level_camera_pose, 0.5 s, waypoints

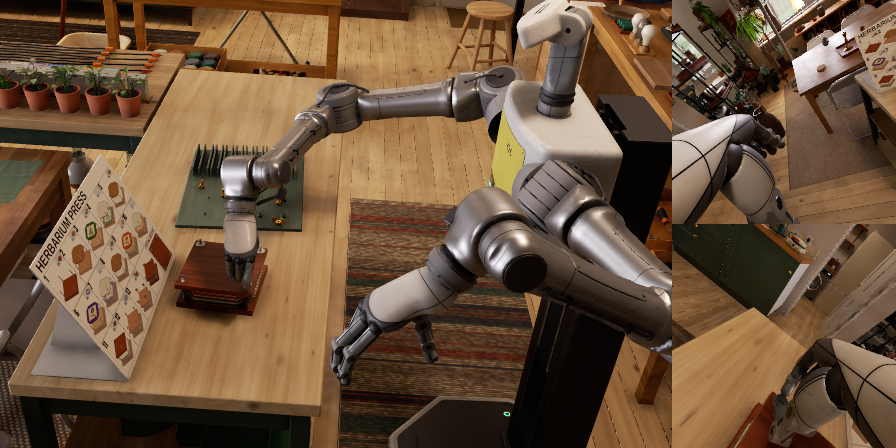R -134 1027 1303, 0 100 0, 2 0 -100, 4, tips 17 37 123, 19 66 124, 7 48 73, -11 45 65. L 104 699 743, 0 100 1, 97 0 26, 104, tips 9 10 133, 25 -112 135, 6 -113 135, -11 -113 131. Base. Camera 1107, 3 55 83, 100 -6 0
R466757576500600500502500400004t500500500i500500500m500500500r500500500 L526675436500600501597500526104t500500500i500500500m500500500r500500500 B500500500

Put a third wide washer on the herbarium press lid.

R467759576500600500502500400000t500504499i500496498
